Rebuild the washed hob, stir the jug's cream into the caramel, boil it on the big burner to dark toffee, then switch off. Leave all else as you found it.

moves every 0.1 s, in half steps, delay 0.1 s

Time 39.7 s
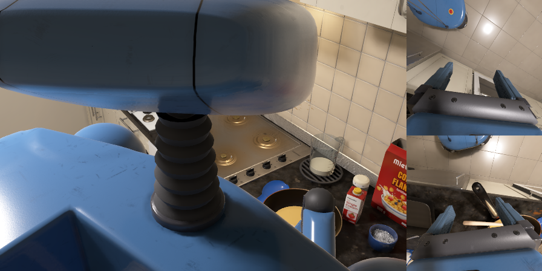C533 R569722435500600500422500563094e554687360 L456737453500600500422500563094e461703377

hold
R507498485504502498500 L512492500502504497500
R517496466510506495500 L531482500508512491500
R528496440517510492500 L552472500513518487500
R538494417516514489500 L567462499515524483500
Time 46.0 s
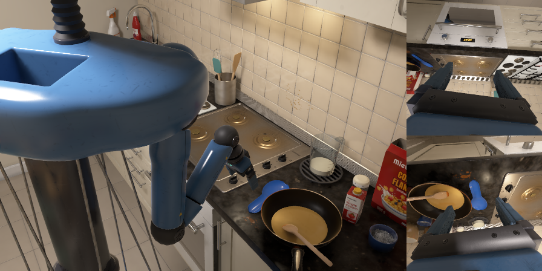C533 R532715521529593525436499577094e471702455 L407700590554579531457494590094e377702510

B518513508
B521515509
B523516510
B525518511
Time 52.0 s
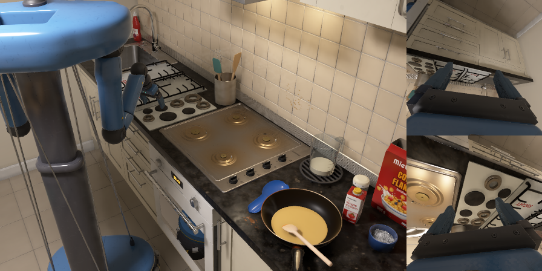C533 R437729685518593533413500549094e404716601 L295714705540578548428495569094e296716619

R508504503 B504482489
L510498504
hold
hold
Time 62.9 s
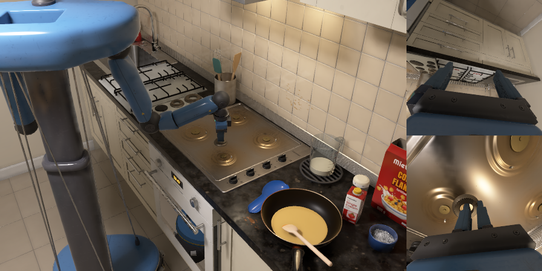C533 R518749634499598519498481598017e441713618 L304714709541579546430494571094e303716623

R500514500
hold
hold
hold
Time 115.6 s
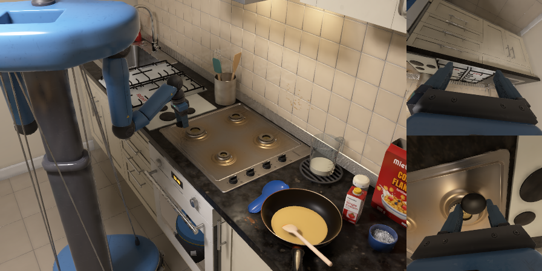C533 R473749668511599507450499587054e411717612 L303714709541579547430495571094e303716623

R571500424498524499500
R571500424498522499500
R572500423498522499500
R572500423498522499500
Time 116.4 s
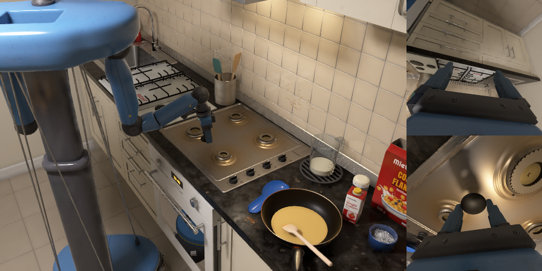C533 R502749636513599503480499598054e422717617 L303714709541579546430495571094e303716623

R568500429500520500500
R559500436498518499500
R539510456498512499500
R520518479498506499500
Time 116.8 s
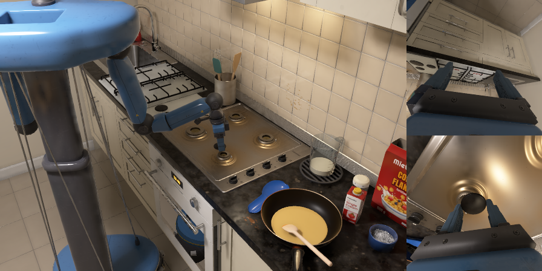C533 R517749620513599501496499600054e434715616 L303714709541579546430495571094e303716623

R506514494
hold
hold
hold
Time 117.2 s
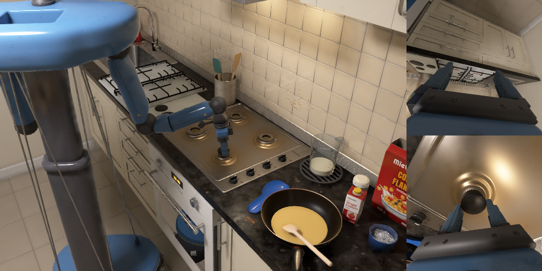C533 R521752616513599500500500600054e436715616 L303714709541579546430495571094e303716623

R503508499
R503516499
R500516500
R500512500
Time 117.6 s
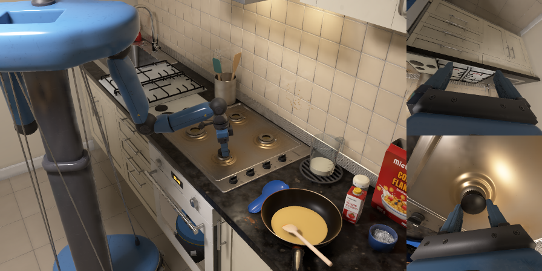C533 R521753616513599500500500600054e436715616 L303714709541579547430494571094e303716623

R500510500
R500510500
hold
R500504500
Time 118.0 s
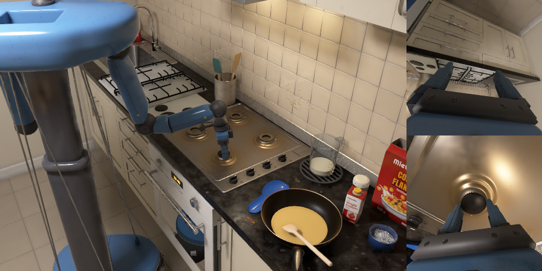C533 R521756616514599500500500600054e435715616 L303714709541579546430495571094e303716623

hold
hold
R500500500
hold
hold
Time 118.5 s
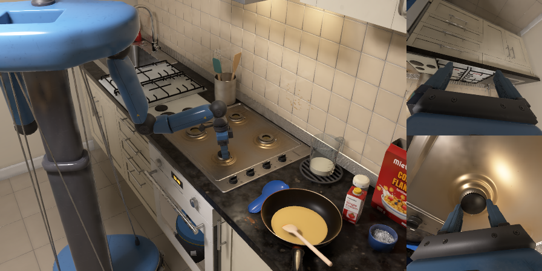C533 R521756616514599500500500600054e435715616 L303714709541579547430495571094e303716623

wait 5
R500500500500500500512
hold
hold
hold
hold
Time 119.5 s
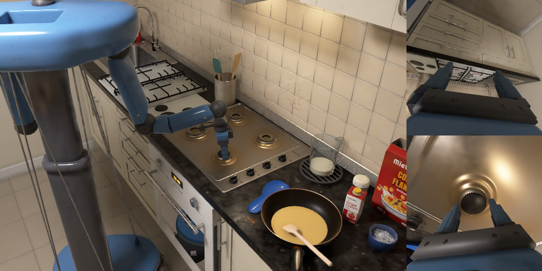C533 R521756616514599500500500600066e435715616 L303714709541579547430494571094e303716623

hold
R500494500
R496478502
R489464510500498500523
R478464538500490500500
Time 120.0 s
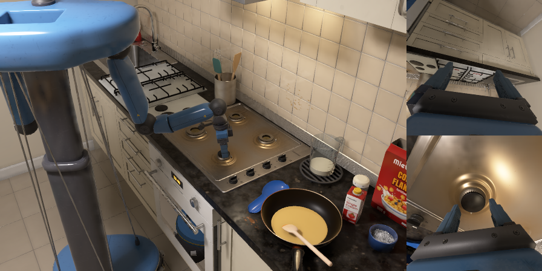C533 R521753616514599500500500600066e435715616 L303714709541579547430494571094e303716623

R469474568500480500500
R463488585500476500500
R461498591502474501500
R463500593502474501500
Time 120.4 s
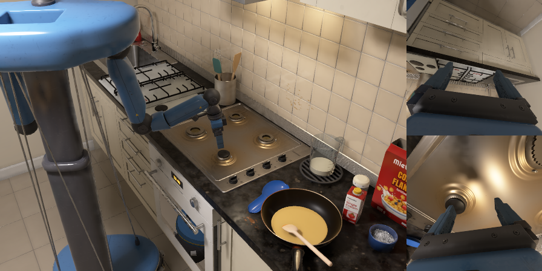C533 R514748632514599502485500599089e431715618 L303714709541579547430494571094e303716623

R463502593500474500500
R462502594500472500500
R462502594502472501500
R461502591502474501500
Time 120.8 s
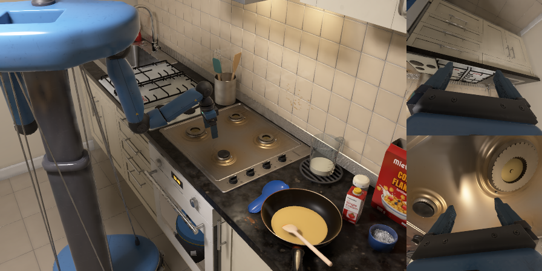C533 R505749652513599504465501594089e428716621 L303714709541579547430494571094e303716623

R463500593502474501500
R462500594502474501500
R462502594500474500500
R463502593500474500500
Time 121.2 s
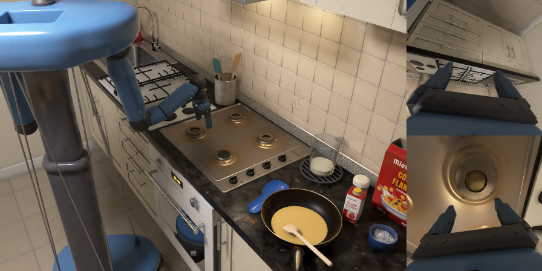C533 R498749671512599507449500586089e428716624 L303714709541579547430494571094e303716623

R463500593502472501500
R462500594502472501500
R462500594502474501500
R461502591502474501500
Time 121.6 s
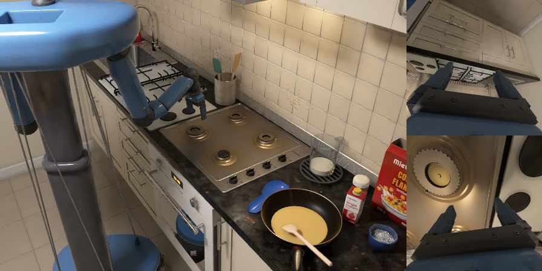C533 R488749694510599509430500572089e430714631 L303714709541579547430494571094e303716623

R462502590503474499500
R465500586501476498500
R467498579500478500500
R475500558502482501500
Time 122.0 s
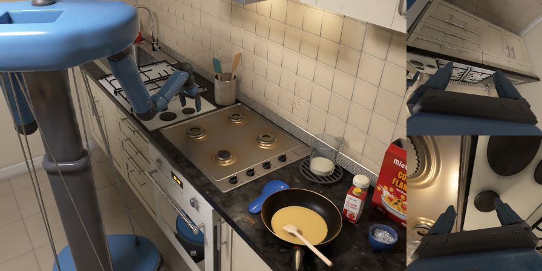C533 R480750714508599511418501557089e432712641 L303714709541579547430494571094e303716623

R485500538502488501500
hold
R498498503
hold
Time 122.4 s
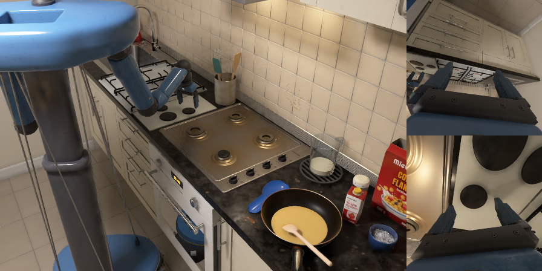C533 R477750721507599512414500551089e433710647 L303714709541579546430495571094e303716623

hold
R502514501
R503528502
R503530502
